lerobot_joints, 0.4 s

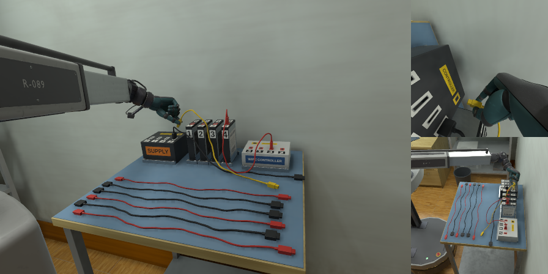R joints -20 82 292 -58 -66 25, 872 126 142, -3 -73 -68, 100 -5 1, 0, tips 13 38 122, 16 60 122, 7 33 70, -8 29 64, -18 31 56. Torso joints 700. Base. Camera 1 -329 386, 88 35 -31, 34 -94 -9
{"j1.pos": -20.4, "j2.pos": 81.7, "j3.pos": 292.0, "j4.pos": -57.9, "j5.pos": -66.2, "j6.pos": 24.6, "grip.pos": 0, "thumb_x.pos": 12.7, "thumb_y.pos": 37.5, "thumb_z.pos": 122.3, "index_x.pos": 16.0, "index_y.pos": 60.1, "index_z.pos": 121.9, "middle_x.pos": 7.1, "middle_y.pos": 32.6, "middle_z.pos": 69.8, "ring_x.pos": -8.2, "ring_y.pos": 28.8, "ring_z.pos": 63.6, "little_x.pos": -17.8, "little_y.pos": 31.2, "little_z.pos": 56.5, "t1.pos": 700.2, "forward.pos": 0.0, "left.pos": 0.0, "turn_left.pos": 0.0}

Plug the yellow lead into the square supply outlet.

{"j1.pos": -21.1, "j2.pos": 79.6, "j3.pos": 300.6, "j4.pos": -62.1, "j5.pos": -67.2, "j6.pos": 25.8, "grip.pos": 0, "thumb_x.pos": 14.3, "thumb_y.pos": 50.7, "thumb_z.pos": 117.3, "index_x.pos": 17.5, "index_y.pos": 49.3, "index_z.pos": 119.1, "middle_x.pos": 7.0, "middle_y.pos": 32.7, "middle_z.pos": 70.4, "ring_x.pos": -8.6, "ring_y.pos": 28.8, "ring_z.pos": 62.4, "little_x.pos": -17.0, "little_y.pos": 31.4, "little_z.pos": 57.2, "t1.pos": 700.2, "forward.pos": 0.1, "left.pos": 0.0, "turn_left.pos": 0.0}
